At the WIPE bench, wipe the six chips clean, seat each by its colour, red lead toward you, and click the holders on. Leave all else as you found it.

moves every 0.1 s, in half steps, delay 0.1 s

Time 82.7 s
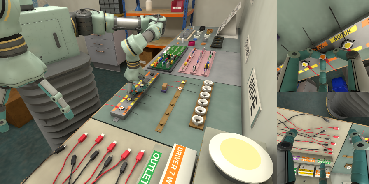C534 R433565330500600500573500568142t500418647i571541647m429541647e372522299 L490614416500600509450508414017t500517632i514492632m485491633e520548474

Lt500505500i504498500m496498499
Li504498500
Lm498499500
hold
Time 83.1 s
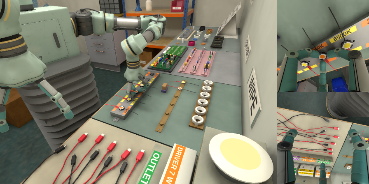C534 R433565330500600500573500568142t500418647i571541647m429541647e372522299 L490614416500600509450508414026t500521632i517490632m482489632e520548473

hold
L498498498
Li501500500
hold
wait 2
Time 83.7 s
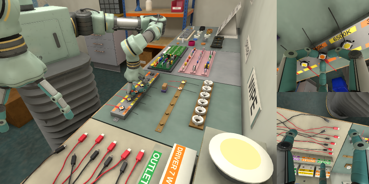C534 R433565330500600500573500568142t500418647i571541647m429541647e372522299 L490614416500600509450508414027t500522632i519489632m481489632e520548473

L498484500t500501500i501499500m499500500
L502468502
L515446505
L536432506498502498500
L568436512
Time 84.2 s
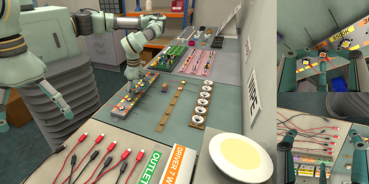C534 R433565330500600500573500568142t500418647i571541647m429541647e372522299 L491609416500600509450508414029t500523632i520489632m481489632e520544475

L596448518496502501500
L622466523496502501500
L637482525496502501500
L645490528496504499500
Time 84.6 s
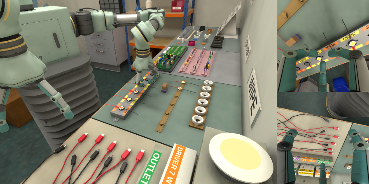C534 R433565330500600500573500568142t500418647i571541647m429541647e372522299 L503602418500600507449506414029t500523632i520489632m481489632e519540482

L647496527496504499500
L647496527
L641498527496502499500
L624500524496502499500
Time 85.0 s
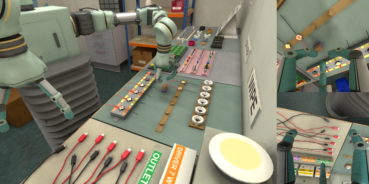C534 R433565330500600500573500568142t500418647i571541647m429541647e372522299 L529601422499600505448504415029t500523632i520489632m481489632e517538488

L601506521496504499500
L569518514495504497500
L541534508
L519546504495502497500
